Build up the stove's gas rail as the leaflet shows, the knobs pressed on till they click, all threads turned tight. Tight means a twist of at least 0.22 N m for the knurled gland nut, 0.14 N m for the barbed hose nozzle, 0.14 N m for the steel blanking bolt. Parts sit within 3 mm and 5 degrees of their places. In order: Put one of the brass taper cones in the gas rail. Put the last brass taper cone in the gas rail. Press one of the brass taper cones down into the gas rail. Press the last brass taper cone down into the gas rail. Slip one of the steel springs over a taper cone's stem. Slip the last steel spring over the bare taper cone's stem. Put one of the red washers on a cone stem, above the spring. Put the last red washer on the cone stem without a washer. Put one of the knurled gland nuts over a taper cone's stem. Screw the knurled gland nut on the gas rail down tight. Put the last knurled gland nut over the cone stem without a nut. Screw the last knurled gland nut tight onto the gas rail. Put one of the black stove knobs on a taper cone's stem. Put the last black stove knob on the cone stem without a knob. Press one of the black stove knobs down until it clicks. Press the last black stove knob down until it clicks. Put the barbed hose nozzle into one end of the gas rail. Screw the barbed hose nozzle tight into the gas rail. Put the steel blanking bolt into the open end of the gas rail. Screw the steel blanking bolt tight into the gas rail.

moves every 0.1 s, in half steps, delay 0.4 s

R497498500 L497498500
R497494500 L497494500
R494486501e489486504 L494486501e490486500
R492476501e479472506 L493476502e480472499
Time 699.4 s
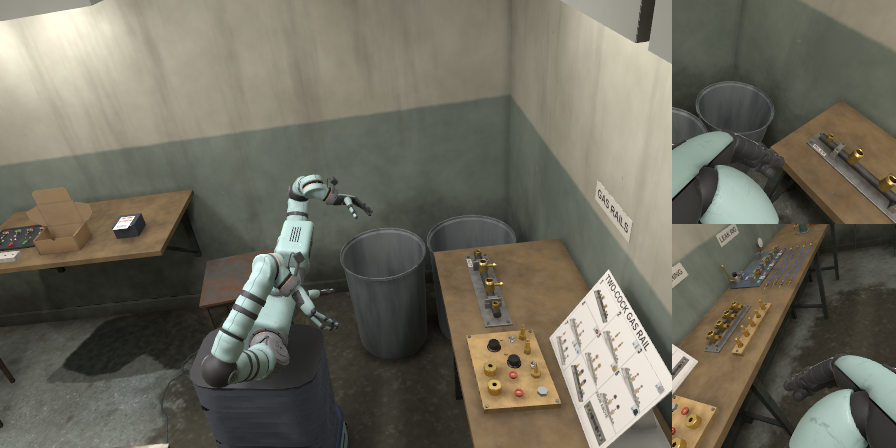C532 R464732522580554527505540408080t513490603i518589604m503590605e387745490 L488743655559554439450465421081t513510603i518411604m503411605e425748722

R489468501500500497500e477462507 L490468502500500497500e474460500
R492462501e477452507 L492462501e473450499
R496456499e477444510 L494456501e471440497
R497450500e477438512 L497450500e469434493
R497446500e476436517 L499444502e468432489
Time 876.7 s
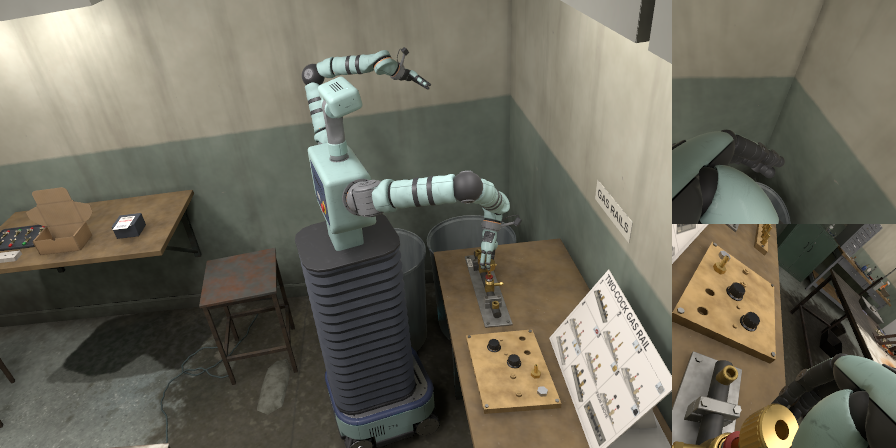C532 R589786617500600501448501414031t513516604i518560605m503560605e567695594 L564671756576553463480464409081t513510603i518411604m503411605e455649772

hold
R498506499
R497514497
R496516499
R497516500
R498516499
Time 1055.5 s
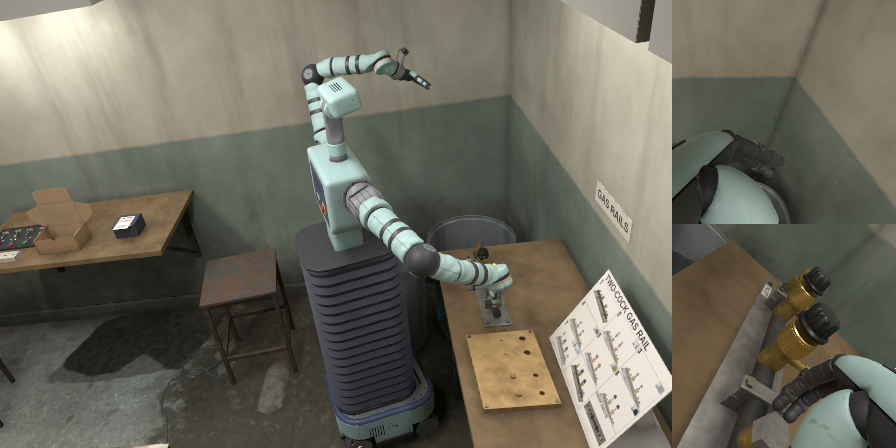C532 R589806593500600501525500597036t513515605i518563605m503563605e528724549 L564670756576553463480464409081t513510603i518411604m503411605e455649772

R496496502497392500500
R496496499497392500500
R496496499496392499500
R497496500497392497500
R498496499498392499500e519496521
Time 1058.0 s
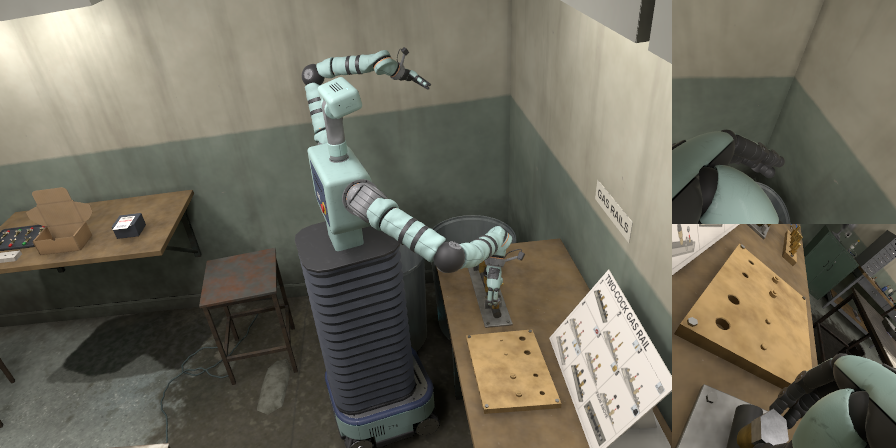C532 R588806593500600500456500410023t513522605i518557605m504557605e548737569 L564670756576553463480464409081t513510603i518411604m503411605e455649772

Rt501513497i499492498m500497499
R497496500500506500500t501514496i500491497m500497499
R496498499500544500500t502516495i500489497m500496499
R497498500500584500500t502518494i499488496
R497496500500602500500t503520493i499488496
R497496500500606500500t503522492i499486495m501496498
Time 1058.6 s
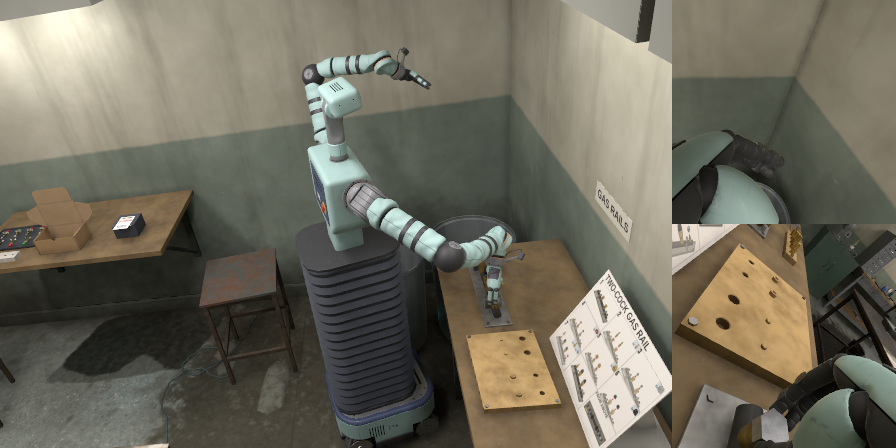C532 R588806593500600500456500410019t513524604i518556605m503554605e548737569 L564671756576553463480464409081t513510603i518411604m503411605e455649772

R497496500500604500500t503524491i499484495
R494496501500604500500t504525490i499483494m501495498
R494496501500606500500m500495498
R496498502500606500500i498484494
R496498502500604500500
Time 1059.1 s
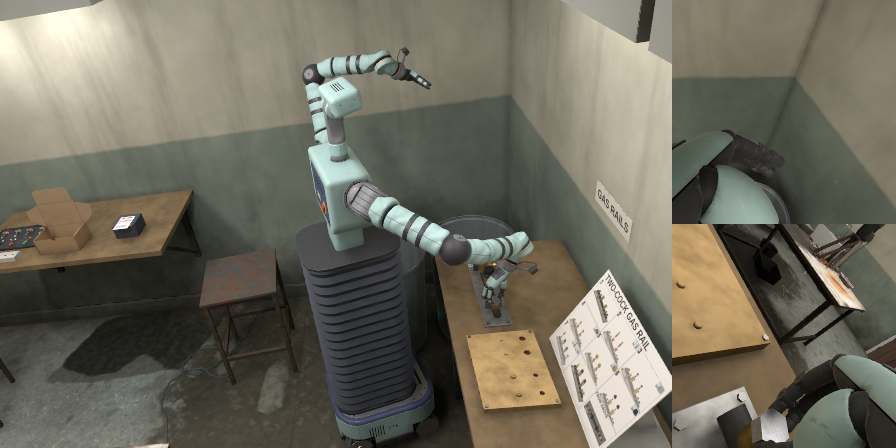C532 R589806594500600500404499472017t512524604i519556605m503553604e553734572 L564671756576553463480464409081t513510603i518411604m503411605e455649772

R496496502501604498500
R495496503500606497500
R495498503500606500500
R497498503500604500500
R497496503501604498500t506526489m500496498
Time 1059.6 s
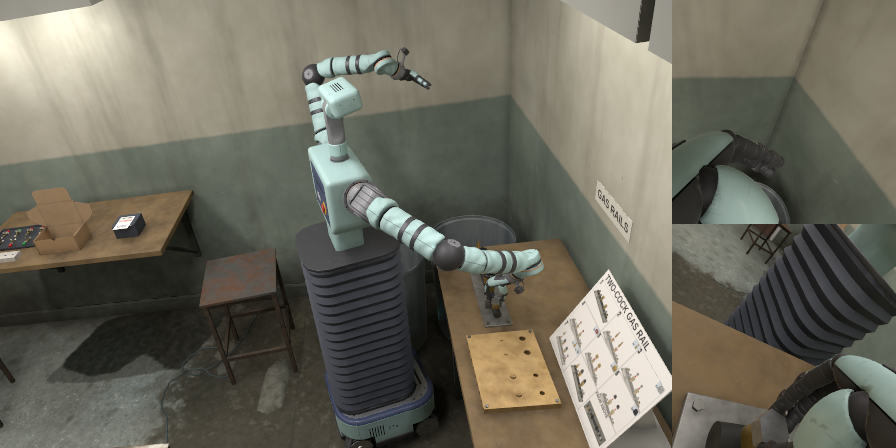C532 R589806593499600500424499565017t511524604i518555605m503552604e547732565 L564670756576553463480464409081t513510603i518411604m503411605e455649772

R497498503501606498500e448454463
R497498503501600498500
R496496505501570498500
R496496505500540500500
R499496504500528500500
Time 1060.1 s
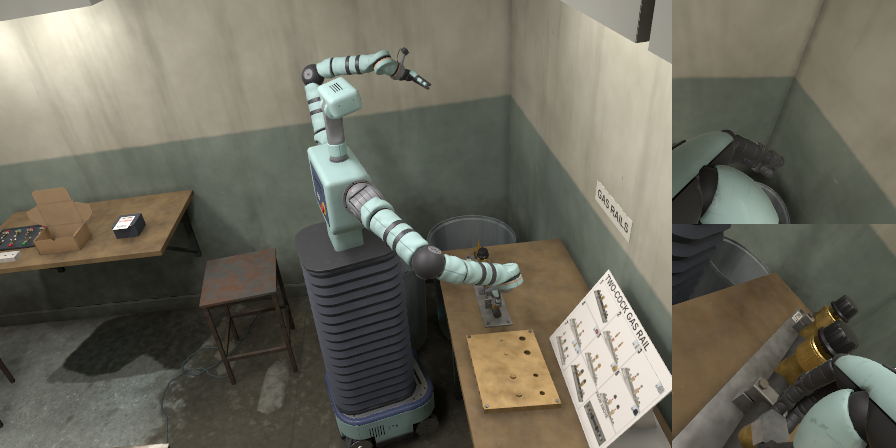C532 R589806593499600500515500599017t511524604i517555605m503552604e531726551 L564670756576553463480464409081t513510603i518411604m503411605e455649772

R498496506498524499500
R498496506498524499500
R499498504500524500500
R497496503500524500500
R496496505500524500500
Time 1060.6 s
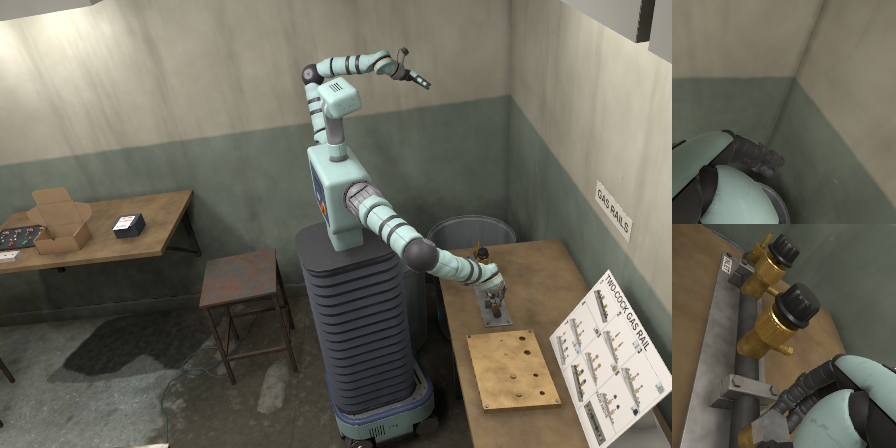C532 R589806593499600500563500578017t511524604i517555605m503552604e527717548 L564670756576553463480464409081t513510603i518411604m503411605e455649772

R497498507500530500500
R498498506500540500500
R498496506500548497500t508525490m501496499
R499496504500550497500
R499498504500564500500
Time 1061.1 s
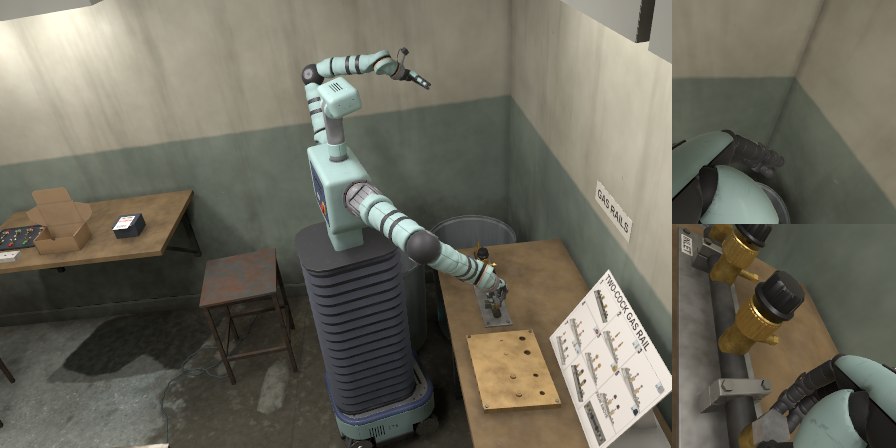C532 R589806593499600501580501561017t511524604i517555605m503553604e529711549 L564670756576553463480464409081t513510603i518411604m503411605e455649772

R499498504500586500500
R500496503498586499500e497564510
R500496503498564499500
R499496502498548499500t512525491m500494498
R499496502497544500500
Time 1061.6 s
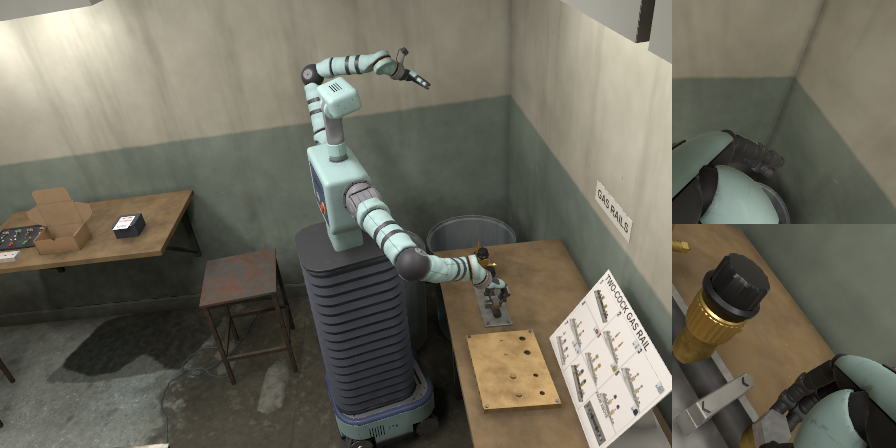C532 R589807593499600501599501512017t509525604i517555605m503553604e521722546 L563670756576553463480464409081t513510603i518411604m503411605e455649772

R497496500497542500500t515525490
R497496500500542500500
R497496500500534500500t518525490
R497496500
Rt521525490m501493497
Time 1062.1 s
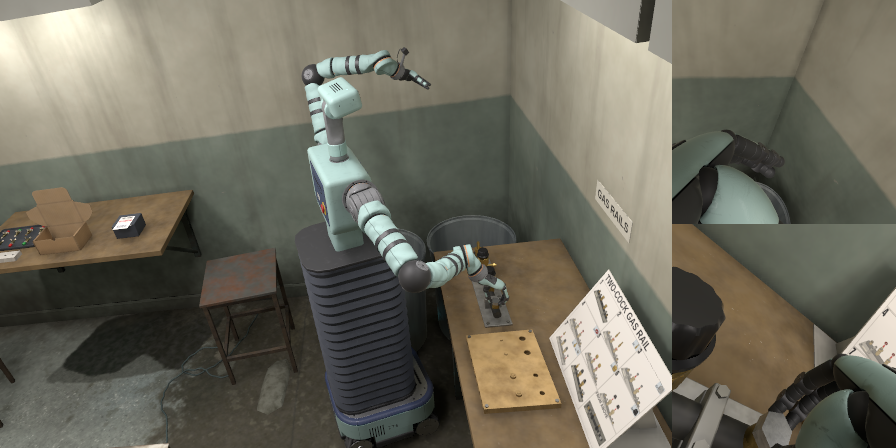C532 R589807593500600501591500458016t505526603i518555605m503554605e521735549 L564670756576553463480464409081t513510603i518411604m503411605e455650772

hold
hold
R497496500499504502500
R496496499499506502500
R494496498500506500500
hold
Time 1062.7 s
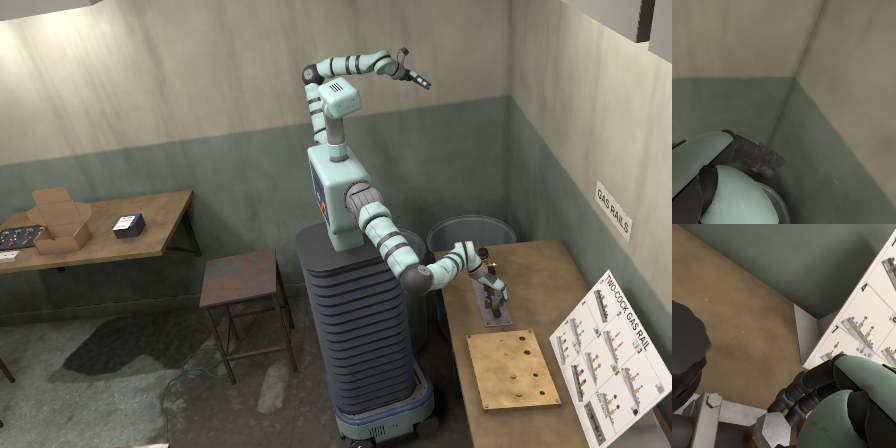C532 R589807593501600501582500443016t503526603i519555605m503554605e522741551 L564670756576553463480464409081t513510603i518411604m503411605e455650772

hold
R495496496500504500500
Rt521525490i497483494
hold
Rt515519493i498486495m500495498
R502494507t501505499i501495499m500502501
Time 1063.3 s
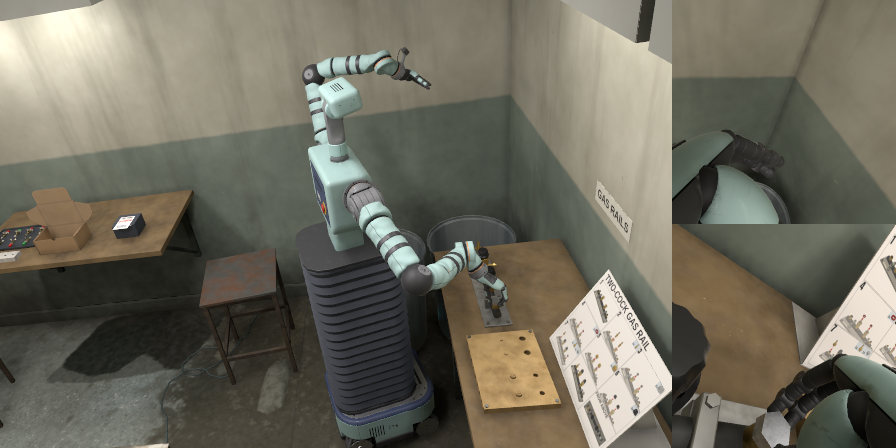C532 R589807593501600501582500442016t503526603i519555605m504555605e522741552 L564671756576553463480464409081t513510603i518411604m503411605e455650772

Rt493498499i503500500m500506502
R506492508t494497500i502500500m500507502
R503490505t496497500i502501500m500506501
R499490504t499497500i501502500m500504501
R496486502t501492500i501505500m500506500
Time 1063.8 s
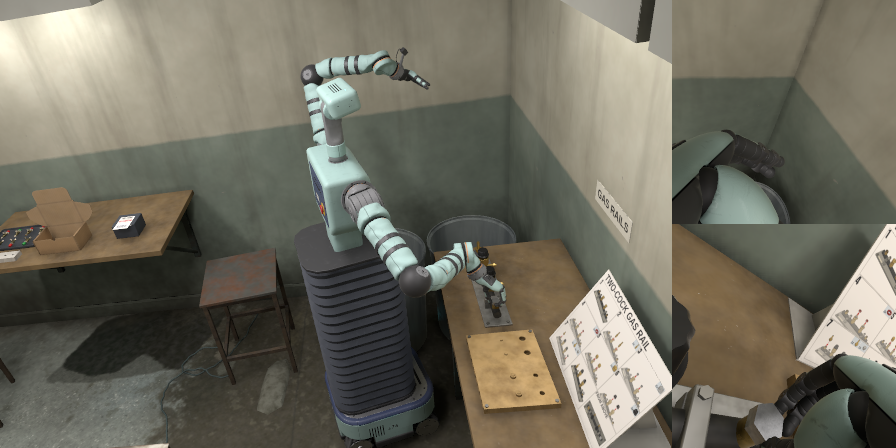C532 R587806592500600501581500441013t509528603i517557605m504550603e522741551 L563670755576553463480465409081t513510603i518411604m503411605e455650772

R497476500t506485500i500512499m500511500
R498466499t507483501i499516500m500516501
R497450500t506482501i498518500m500518501
R499436502t504483501i499517500m500518500
R499432502t503483499i499514499m500517499
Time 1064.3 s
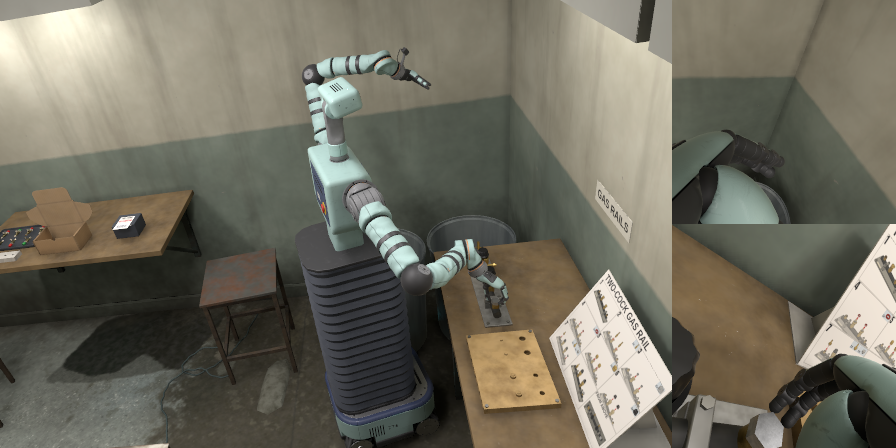C532 R588804593500600501581500441027t504520603i520561605m504559605e522740551 L564671756576553463480464409081t513510603i518411604m503411605e455650772

R499430502t502488499
R499430502
R500436500m500502500
R498452499
R497466500
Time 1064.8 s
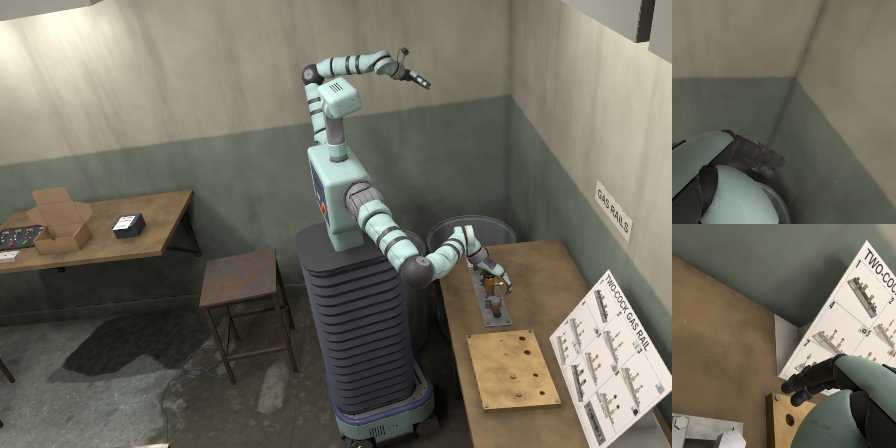C532 R588789593501600501581500441080t512494604i518587605m503586605e523732549 L564670756576553463480464409081t513510603i518411604m503411605e455650772

R499480502
R499492502
hold
hold
hold
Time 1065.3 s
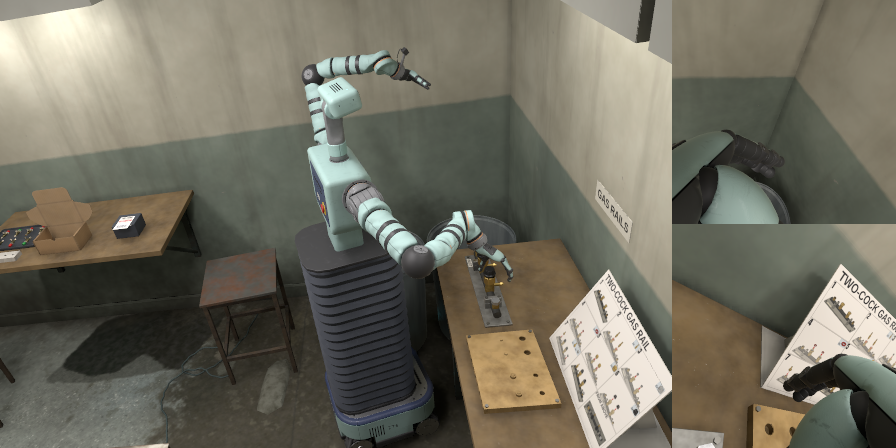C532 R588777593501600500581500441080t513490603i518589604m503590605e524722547 L564670756576553463480464409081t513510603i518411604m503411605e455650772

hold
hold
hold
hold
hold
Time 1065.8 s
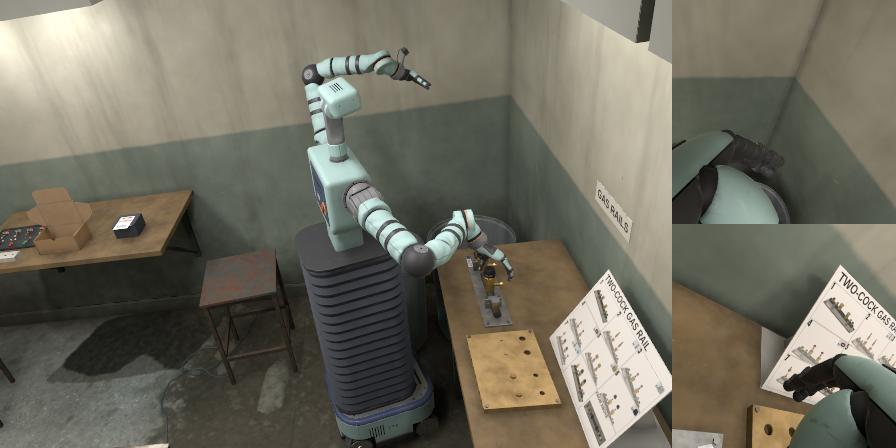C532 R588776593500600501581500441080t513490603i518589604m503590605e524721547 L564670756576553463480464409081t513510603i518411604m503411605e455650772

hold
hold
hold
hold
hold
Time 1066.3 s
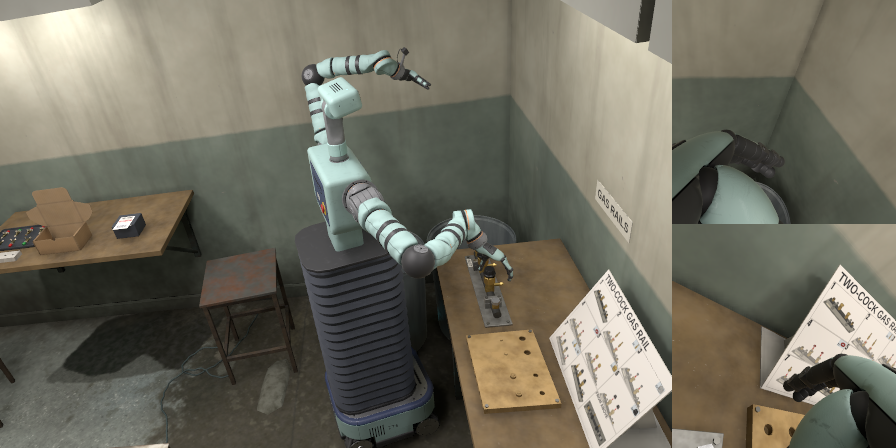C532 R588776593500600500581500441080t513490603i518589604m503590605e524721547 L564670756576553463480464409081t513510603i518411604m503411605e455650772

done
